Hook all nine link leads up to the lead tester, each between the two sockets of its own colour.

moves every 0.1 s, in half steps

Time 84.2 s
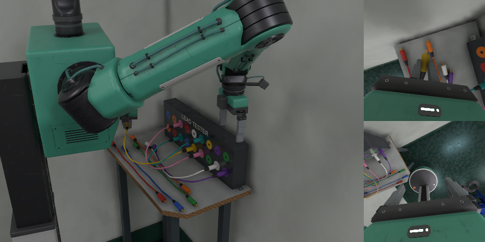C525 R536630513499600500530501405110e534529432 L434705681498590543600500504018e359657600

L539400414498532499500e471478506
L544408407498532499500e480482511
L551426397500532500500
L558448386500534500500
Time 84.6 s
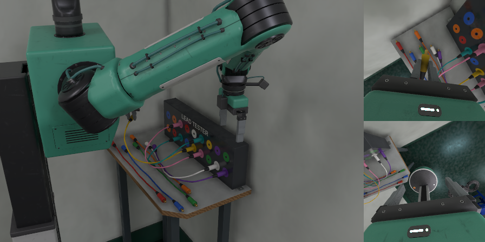C525 R536631513499600500530500405110e534529432 L444684659509590542598500478018e354653601

L564476382498534499500
L570496382498532499500e529516507
L580506385500528500500e547526510
L588506391500526500500
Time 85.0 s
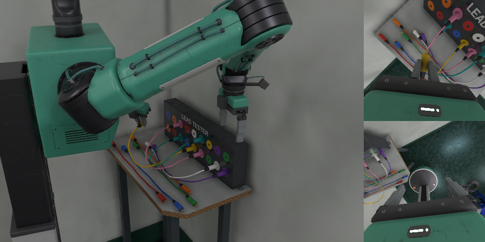C525 R536630513499600500530501405110e534529432 L457682638517590539591501459018e359657602

L601500404498528499500
L614494418498528499500
L624496438498530499500
L629504454498534499500
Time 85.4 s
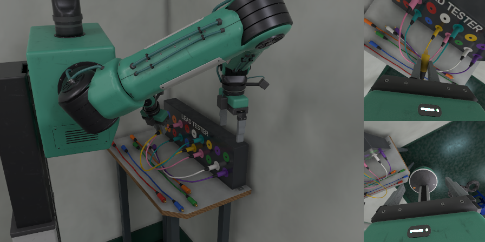C525 R536630513499600500530500405110e534529432 L479682619524590535581501442018e381666605

L629526469498536499500
L623548482499536497500
L614562490499536497500
L600566494499534497500
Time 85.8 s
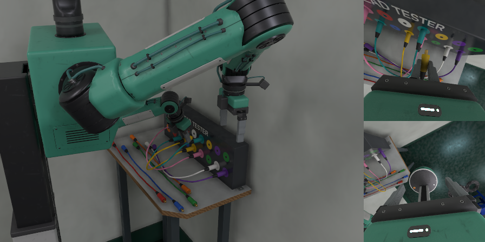C525 R536630513499600500530501405110e534529432 L509691614533591526561501421018e402668608

L574554498498526499500
L548536500500516500500
L523518499501508498500
hold
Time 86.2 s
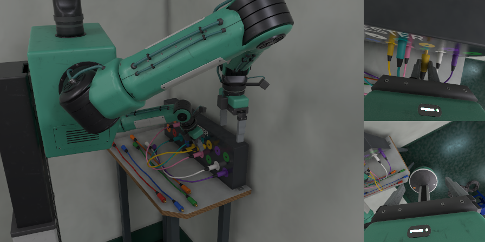C525 R536631513499600500530501405110e534529432 L521699614536591522550501413018e409668609

hold
hold
L499498502
L501496504
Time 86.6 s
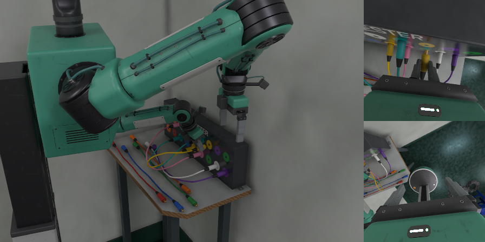C525 R536630513499600500530501405110e534529432 L521699614537591522550501413018e409668609

L504494508498500499500
L506494508
L512496510
L516498509
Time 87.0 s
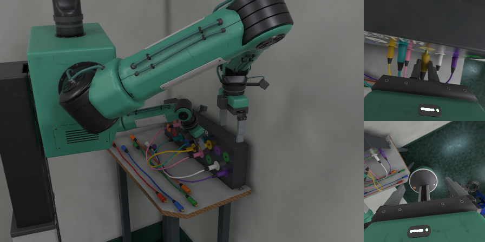C525 R536630513499600500530501405110e534529432 L522699615537591521550500413018e411668610

L518498510
L519498512
L521498513
L521498515
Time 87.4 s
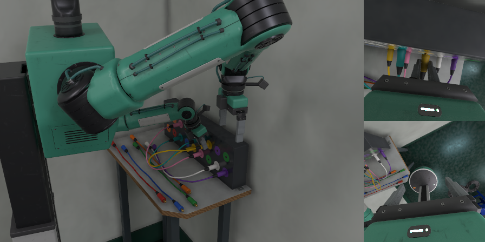C525 R535630512499600500530501405110e534529432 L525699617535591520549500413018e414667610

hold
hold
hold
hold
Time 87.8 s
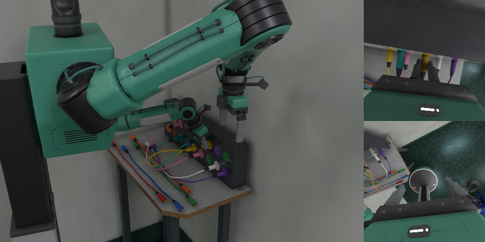C525 R536630512499600500530501405110e534529432 L525699617535591520549500413018e415667611

L508498507
L505498506
L499498502
L496498501
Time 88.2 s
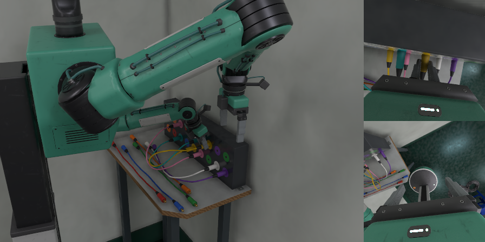C525 R536631513499600500530501405110e534529432 L526699617536591520549500413018e414667610

L496498499
hold
hold
hold
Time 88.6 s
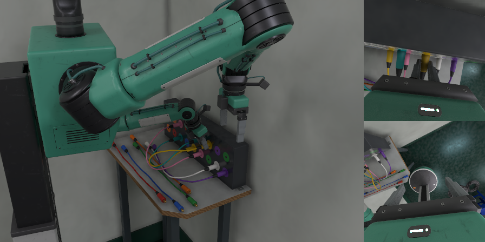C525 R536630513499600500530501405110e534529432 L526699617537591521549500413018e413668610

L496498499501498498512
hold
hold
hold
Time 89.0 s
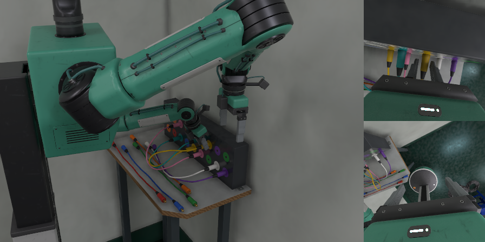C525 R536630513499600500530501405110e534529432 L525699617537590521550500413030e413668610

L498496499
L497480495500502500500e507494511
L490458493
L471436499500494500500
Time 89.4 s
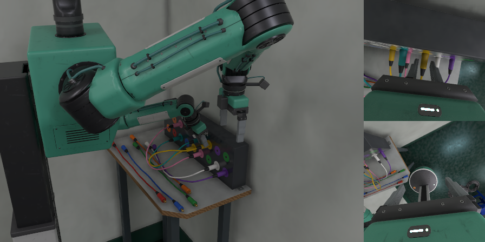C525 R536631513499600500530501405110e534529432 L524693616537590521550500413030e413667612

L448426513498482499500
L419446540498464499500
L397478562496450499500
L387502574494446498500
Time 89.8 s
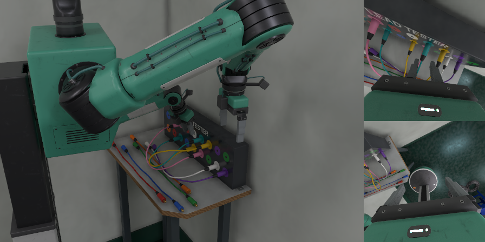C525 R536630513499600500530501405110e534529432 L509684624532591527568497427030e403666612

L386510578494444498500
L388514578496444501500
L388516578496444501500
L388518578496442499500
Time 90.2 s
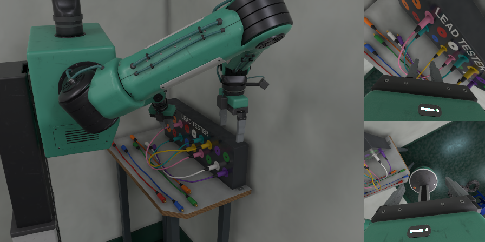C525 R536630513499600500530501405110e534529432 L482687642520592534593493464030e386666607

L388518576496442499500
L390522577496440499500e460500469
L396530579496438501500e475502473
L416550587496440501500
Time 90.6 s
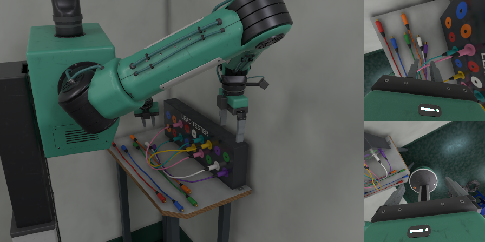C525 R536630513499600500530501405110e534529432 L463692657507593536600492502030e377666600

L445570590496444499500
L479590581496452499500
L504598566496462499500
L512578548498474499500
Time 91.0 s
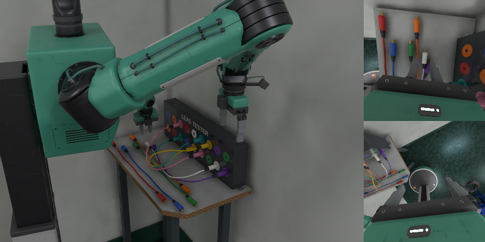C525 R536631513499600500530501405110e534529432 L457711675495594532592492539030e386669598

L508550528500486500500
L503524509502494501500
hold
hold
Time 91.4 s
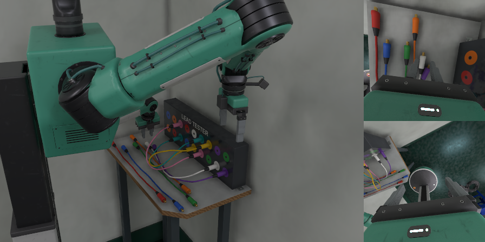C525 R536630513499600500530501405110e534529432 L458716678493594533590492543030e391670599

hold
hold
hold
L502518492500498500500e504502499
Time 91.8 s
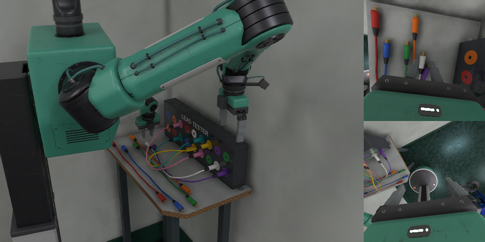C525 R536631513499600500530501405110e534529432 L458716678493594533590492543030e391670599

L507540485501496498500e509504492
L506548487501496498500
L502542492
L499534497
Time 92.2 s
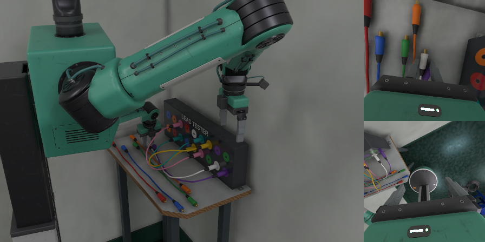C525 R536630513499600500530501405110e534529432 L459725676493594533589491545030e392671597

L499526497
L499512497
hold
hold
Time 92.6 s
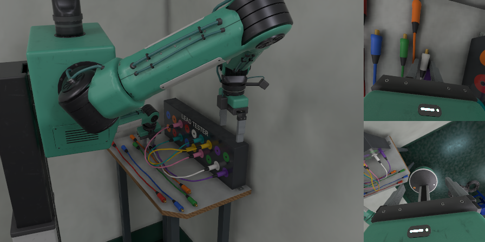C525 R536630513499600500530501405110e534529432 L459729676493594533589491545030e393672596

L497502497497500501470
hold
hold
L499502497500500500500
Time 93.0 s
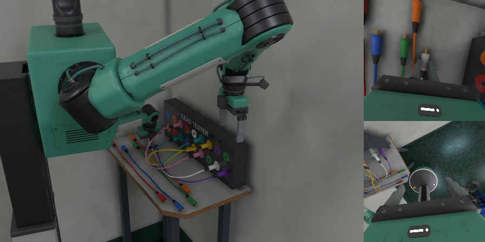C525 R536631513499600500530501405110e534529432 L459729676493594532589491545018e393672596

hold
hold
hold
hold
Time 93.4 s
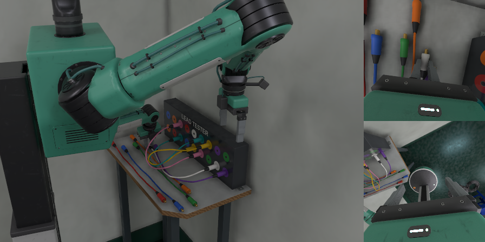C525 R536630513499600500530501405110e534529432 L459729676493594533589491545018e393672596

hold
hold
L499500497
L497486497500506500500
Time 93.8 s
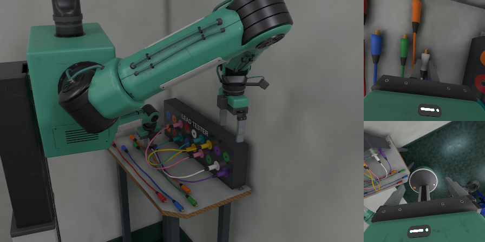C525 R536631513499600500530501405110e534529432 L459729676493594532589491545018e393672596

L497464495500516500500
L502428488500532500500
L507398479501546503500
L513382471501556504500e446470544
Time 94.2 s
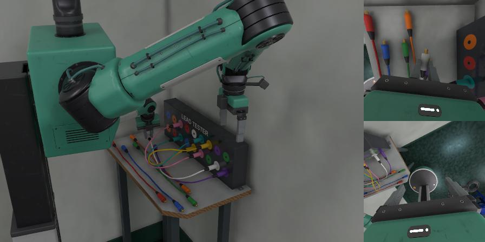C525 R536630513499600500530501405110e534529432 L460712673500594534598492520018e385669599

L521380465501562504500e452464554
L535388456499564504500e466464554
L547404450499564502500e485468554
L570434442501566503500e509476553
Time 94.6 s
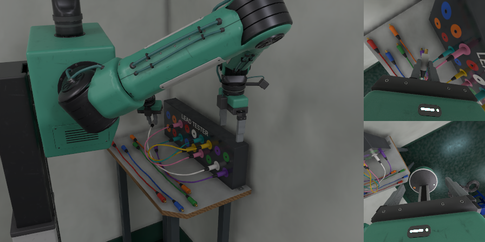C525 R536631513499600500530500405110e534529432 L469691664513594532596495473018e377662609

L589466436501566504500e532484552
L603494432499564504500
L608514429499564502500
L607526431499562502500
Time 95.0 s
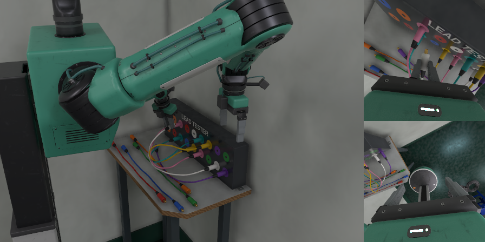C525 R536630513499600500530500405110e534529432 L488690651522594525577498437018e386659619

L600530435499558502500
L574528450499546502500
L546522468500532500500
L522512484501516498500
